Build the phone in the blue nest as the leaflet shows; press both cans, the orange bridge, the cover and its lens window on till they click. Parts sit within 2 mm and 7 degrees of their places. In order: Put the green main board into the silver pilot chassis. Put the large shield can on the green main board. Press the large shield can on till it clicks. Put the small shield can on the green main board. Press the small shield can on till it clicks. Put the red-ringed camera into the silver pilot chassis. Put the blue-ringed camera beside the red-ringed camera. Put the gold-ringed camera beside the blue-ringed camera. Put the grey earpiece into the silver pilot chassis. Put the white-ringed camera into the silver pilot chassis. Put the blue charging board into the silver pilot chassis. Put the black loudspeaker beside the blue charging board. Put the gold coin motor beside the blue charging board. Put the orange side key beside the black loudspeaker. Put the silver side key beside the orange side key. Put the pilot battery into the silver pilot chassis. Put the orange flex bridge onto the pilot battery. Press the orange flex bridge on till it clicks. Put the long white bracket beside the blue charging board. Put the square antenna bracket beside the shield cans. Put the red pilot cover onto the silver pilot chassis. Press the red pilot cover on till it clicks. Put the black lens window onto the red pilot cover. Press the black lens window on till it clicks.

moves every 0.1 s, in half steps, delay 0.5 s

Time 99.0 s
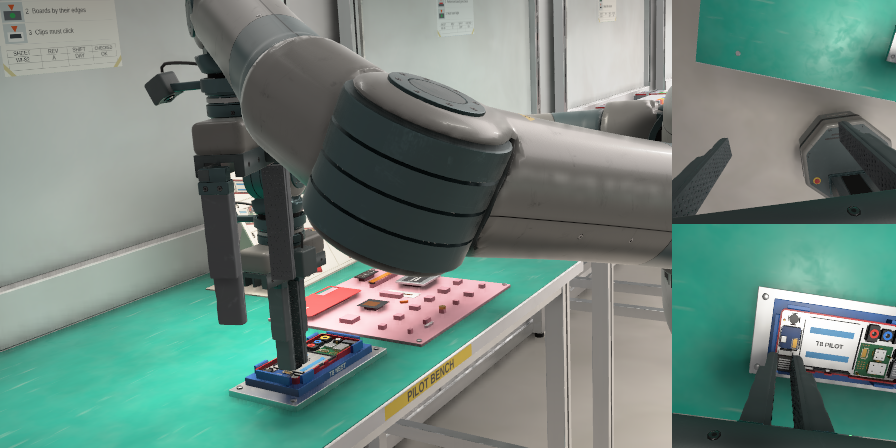C512 R481605529500600500557500582016e530542598 L481556449500600500526500597128e514515376

R504504502
R504510502
R504512502
R502510503
R502506503
hold
R503500500
hold
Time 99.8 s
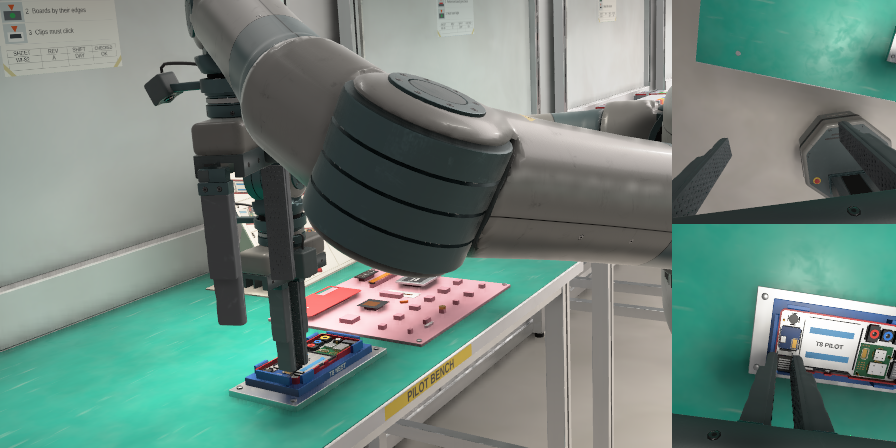C512 R481606529500600500557500582016e530542598 L481556449500600500526500597128e515515376

hold
hold
R503498500
hold
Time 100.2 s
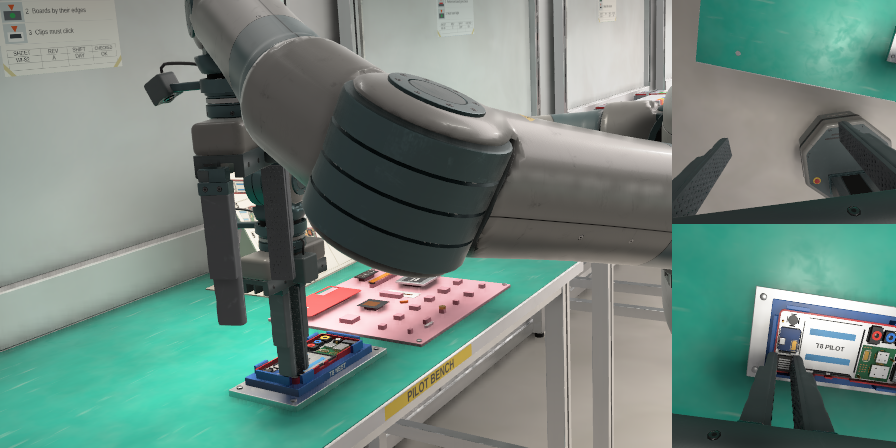C512 R481607529500600500557500582016e530543599 L481556449500600500526500597128e515515376

hold
R503498500
hold
hold
R503498500500500500510
R503498500500500500504
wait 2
R504490505
R507474509
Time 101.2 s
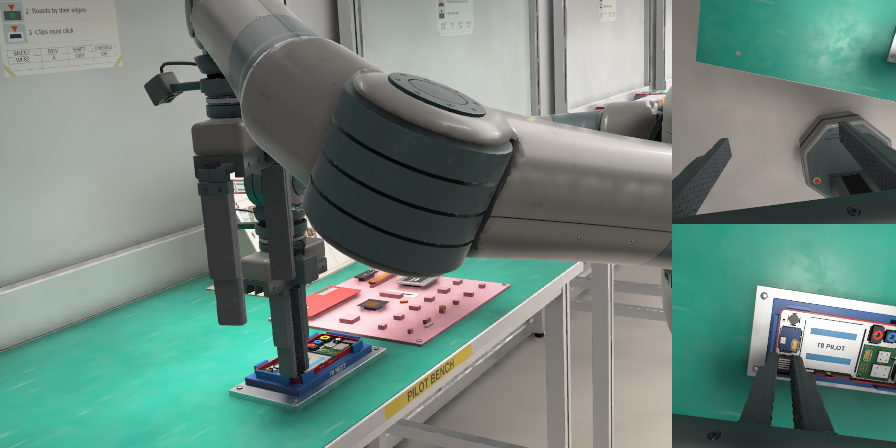C512 R481608529500600500557500582017e530543598 L481556449500600500526500597128e515515376

R524462527
R546462555
R566470580
R581482599
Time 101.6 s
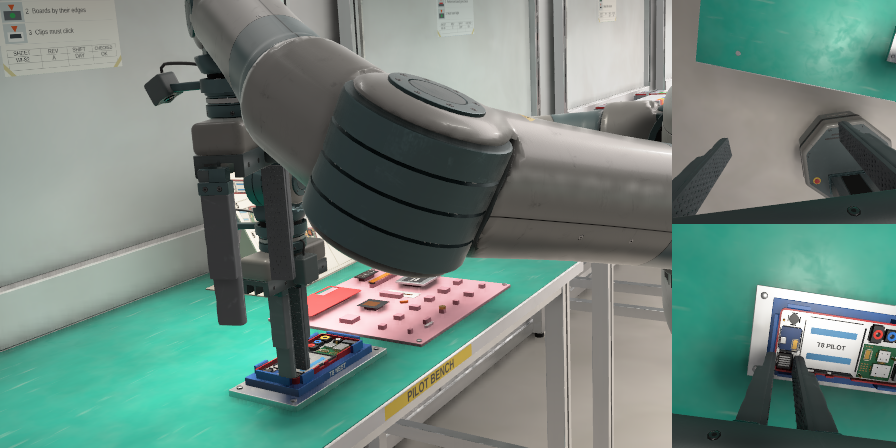C512 R481607529500600500557500582020e530543598 L481556449500600500526500597128e515515376

R589492606500500500503e570500611
R591498609e579500609
R591498609e585500604
R591498609e592502600
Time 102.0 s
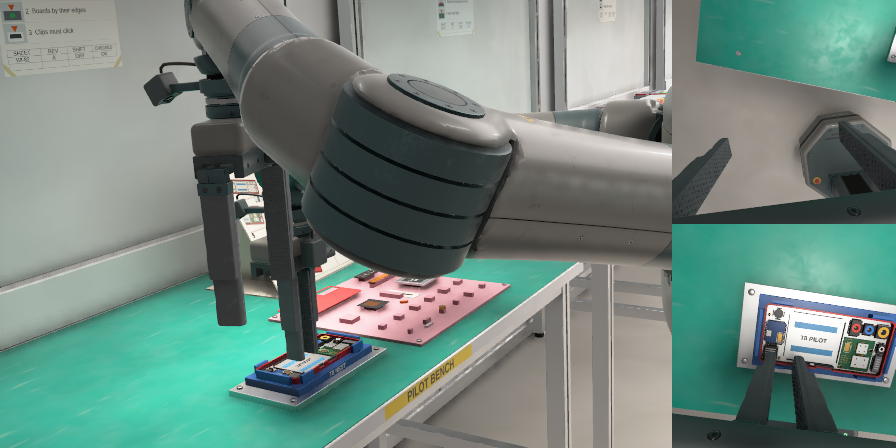C512 R485602534500600500557500582020e532541603 L481556449500600500526500597128e515515376

R591498609e597502597
R591498609
R591498609
R591500609
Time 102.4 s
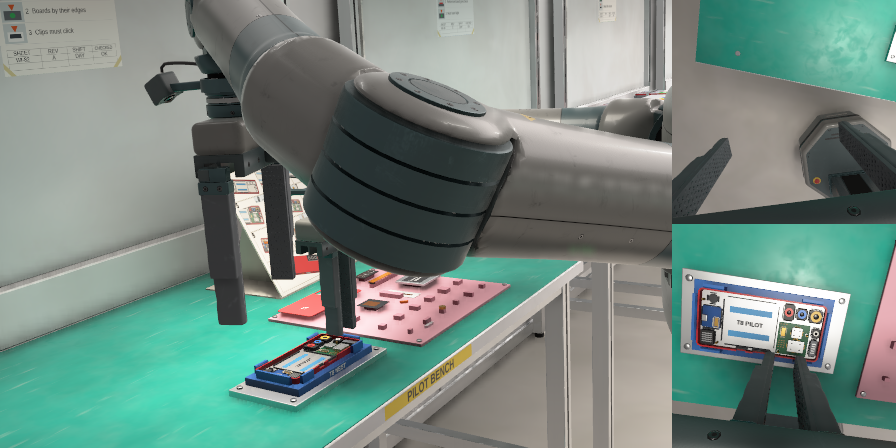C512 R498601550499600500557501582023e544540621 L481556449500600500526500597128e515515376

R591500609
R591500609
R588504604
R584514599
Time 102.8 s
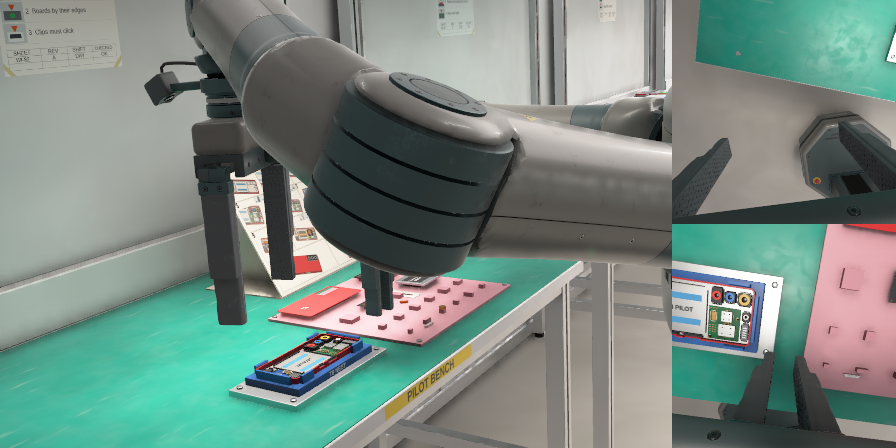C512 R515601570499600500557501582023e560540638 L481556449500600500526500597128e515515376

R569528581
R547538552
R526536526
R510522510
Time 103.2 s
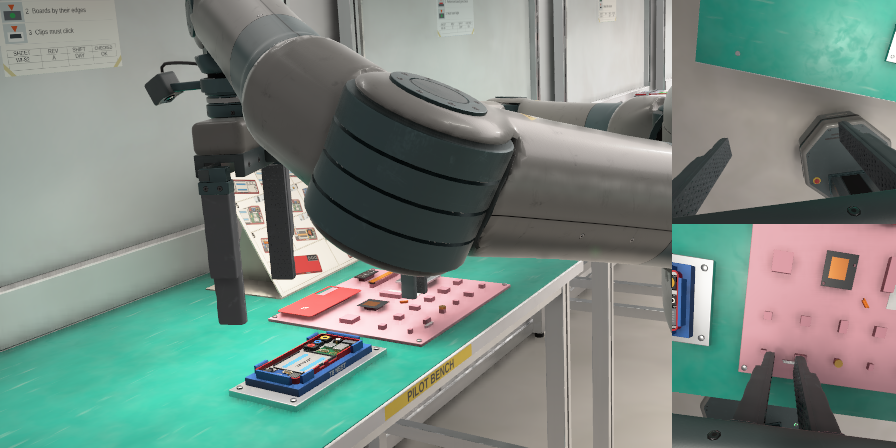C512 R530601588499600500557501582023e582541652 L482556450500600500526500597128e515515376

hold
hold
hold
hold
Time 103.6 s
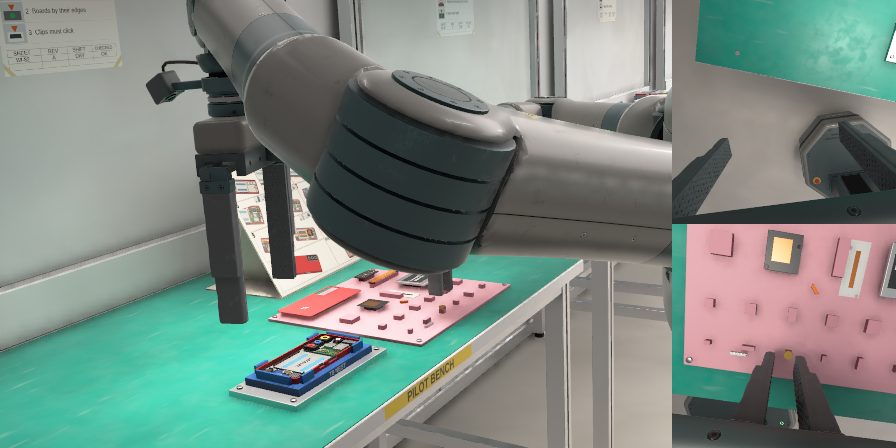C512 R540606601500600500557500582023e601543659 L482556450500600500526500597128e514515376

hold
R500500497
hold
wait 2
R502512499
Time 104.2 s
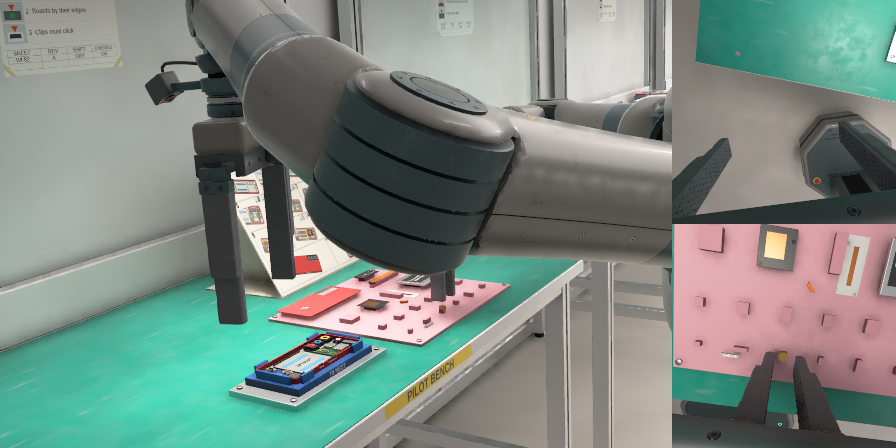C512 R541608602500600500557500582023e603544659 L482556450500600500526500597128e514515376

R502524499e496504498
R502526499
R502516499
R502506499
hold
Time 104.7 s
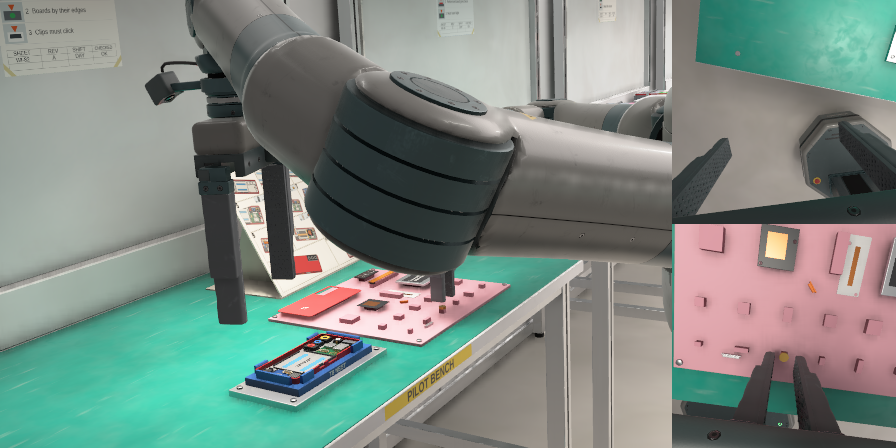C512 R541608602500600500557500582023e603545659 L481556450500600500526500597128e514515376

hold
R502498499500500500486
hold
hold
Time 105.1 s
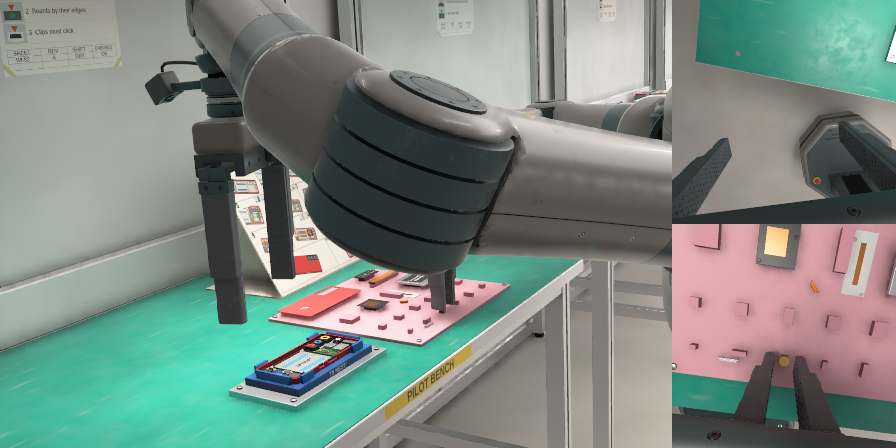C512 R541612601500600500557500582023e603545659 L481556450500600500526500597128e514515376

hold
R500496500
R500480500500500500497
R495460494
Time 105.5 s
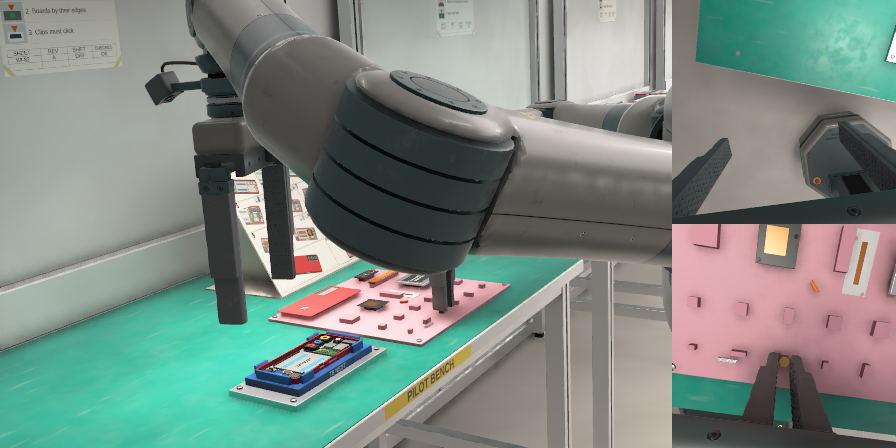C512 R541612601500600500557500582011e603545659 L482556450500600500526500597128e514515376

R476442476
R451436452
R426450429
R409472411
R401488405e362492438
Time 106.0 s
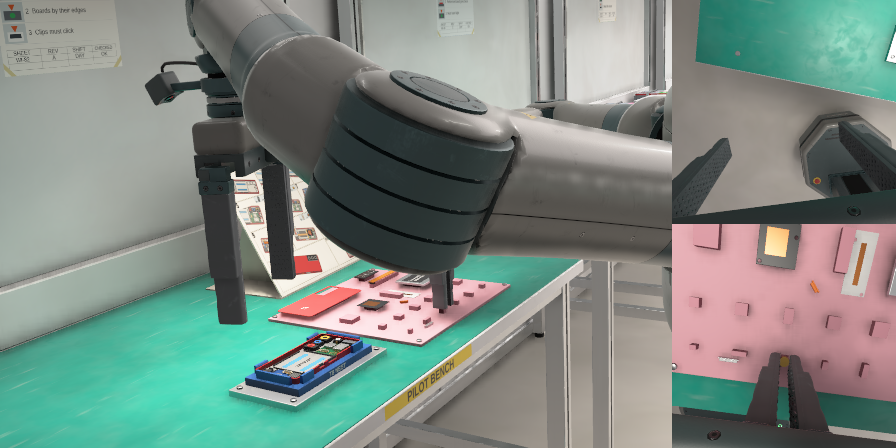C512 R541612601500600500557500582011e603545659 L482556450500600500526500597128e514515376

R399496401
R399498401
R398498400
R396498401
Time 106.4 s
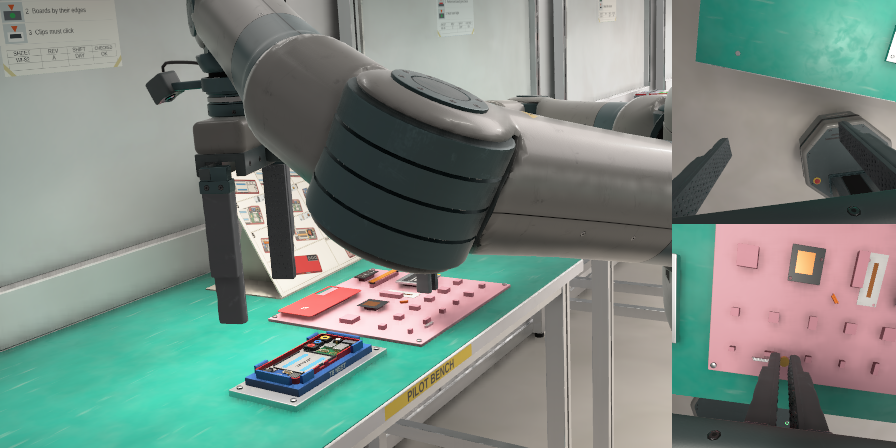C512 R532602593500600500557500582011e592542656 L482556450500600500526500597128e514515376

R396498401
R397498403
R397498403e406496398
R397498403e414494392
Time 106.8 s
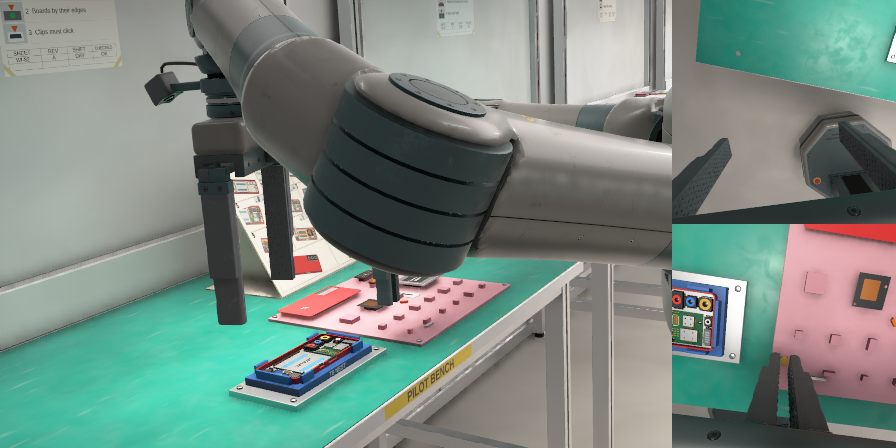C512 R514601577501600500557499582011e569541645 L481556450500600500526500597128e514515376

R397498403e419496388
R401504407e425502386
R409512414e436504390
R431524435
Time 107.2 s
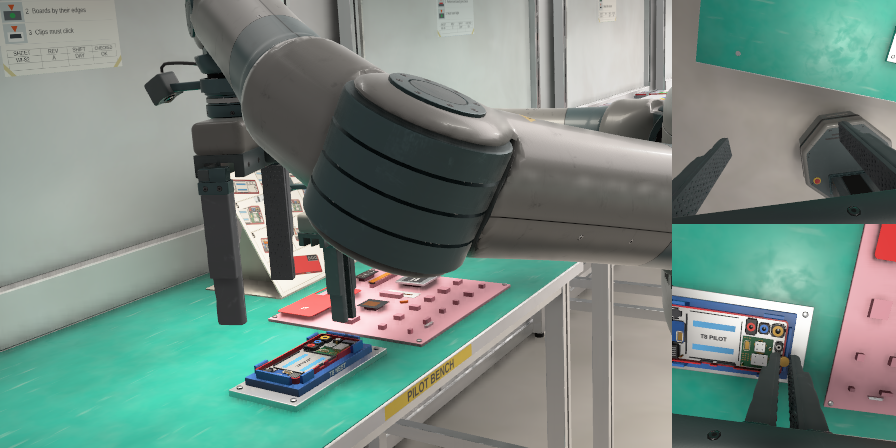C512 R497601561501600500557499582011e550541629 L481556449500600500526500597128e514515376

R456530458
R478524482
hold
R498504501
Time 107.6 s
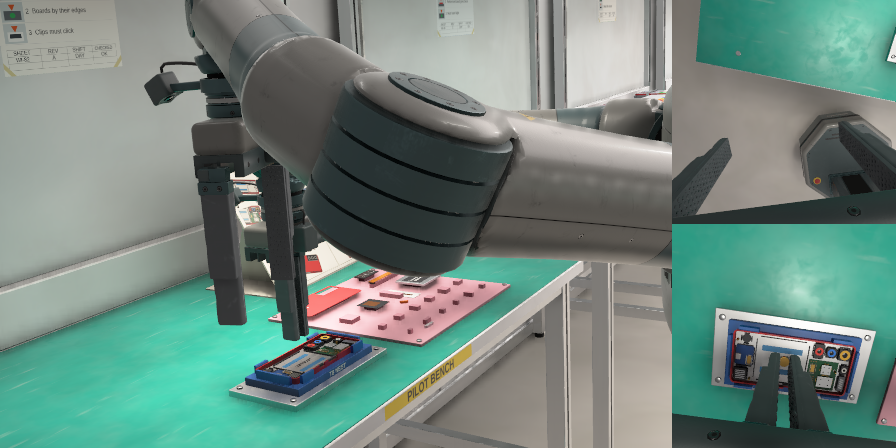C512 R479601544501600500557499582011e536540610 L481556449500600500526500597128e515515376

hold
hold
hold
hold
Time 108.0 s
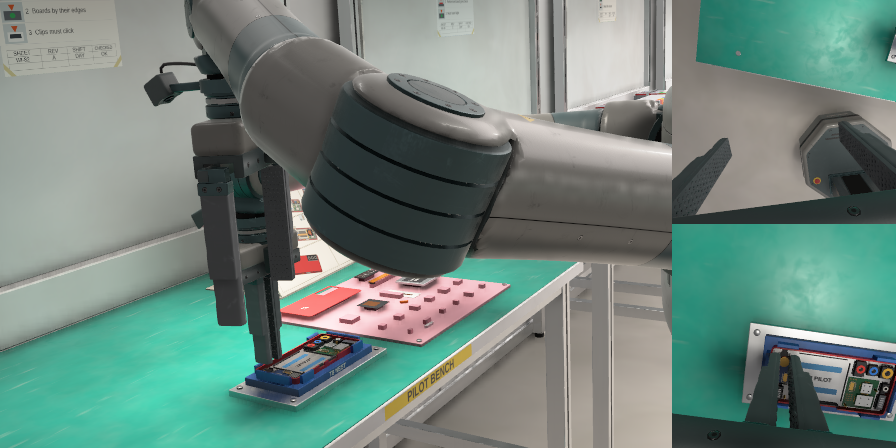C512 R471606537501600500557499582011e530542598 L481556449500600500526500597128e515515376

hold
R505498503
hold
hold
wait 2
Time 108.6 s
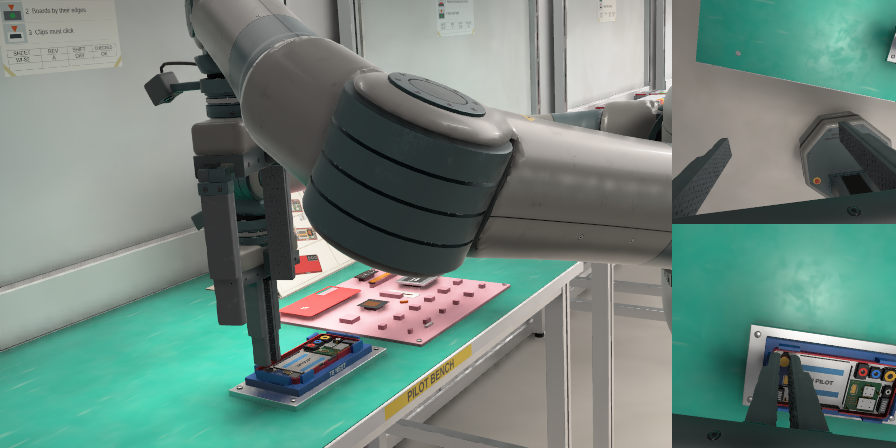C512 R471606537500600500557500582011e530542598 L481556449500600500526500597128e515515376

R501502502
R501506502
R501508502
R503508500
R503506500
hold
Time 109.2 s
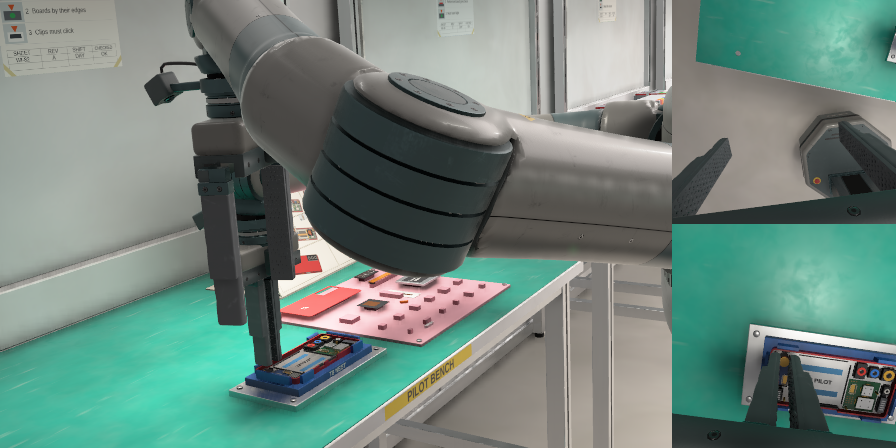C512 R471606537500600500557500582011e530542599 L481556449500600500526500597128e515515376

hold
hold
R502498503500500500505
hold
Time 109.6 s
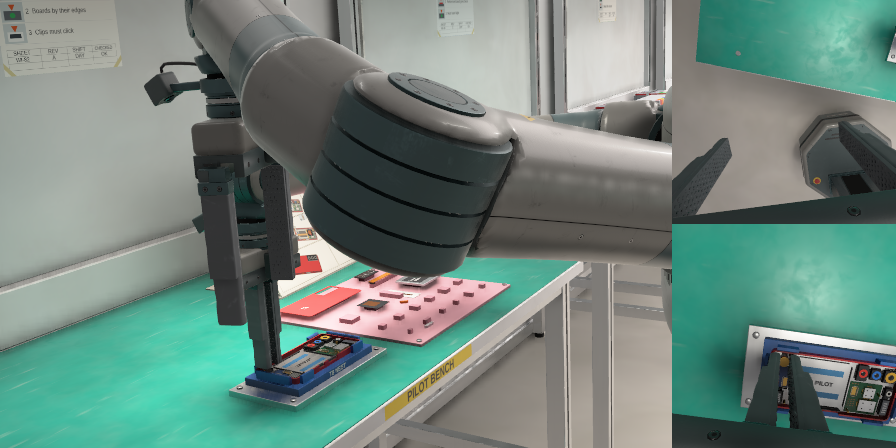C512 R471607537500600500557500582011e530543599 L481556449500600500526500597128e515515376

hold
hold
R502496499
R502488499
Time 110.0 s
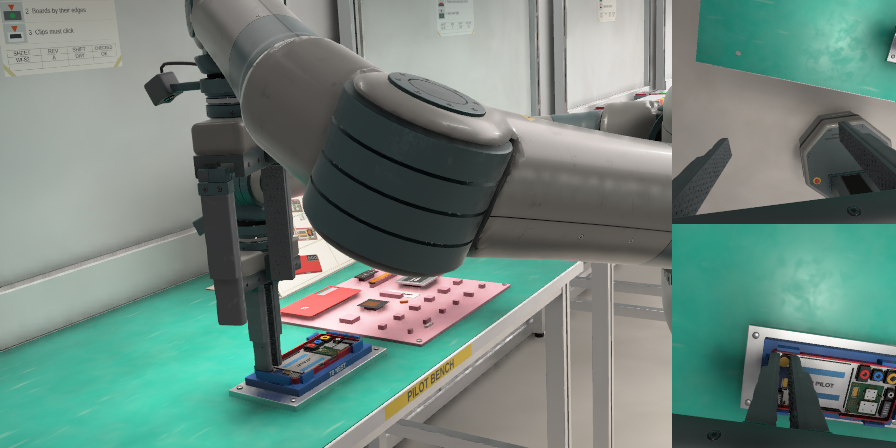C512 R471608537500600500557500582011e530543599 L481556449500600500526500597128e515515376

R502478503
R512464516
R528458539498502501500
R547464570498512501500
R562476594498524501500
R573490611500532500500e563498606
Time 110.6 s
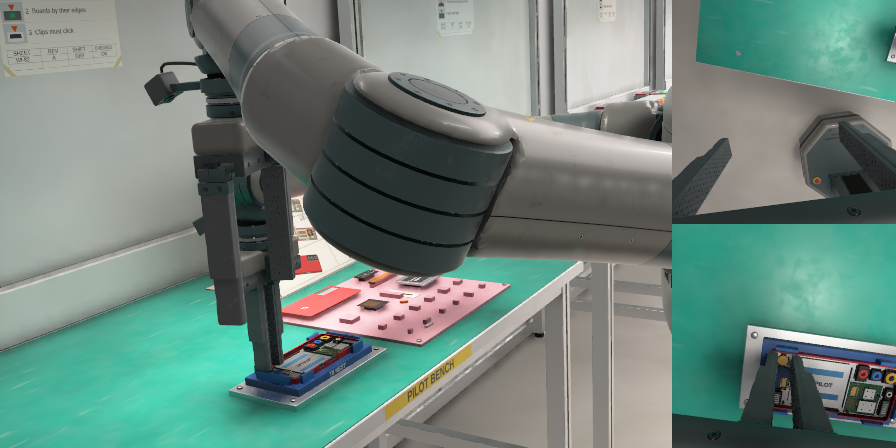C512 R472608537501600500557499582015e530543598 L481556449500600500526500597128e515515376

R576496616502536499510e572500607
R578498617500536497500e580500605
R579498616500538497500e584502599
R580498617499538498500e590502594
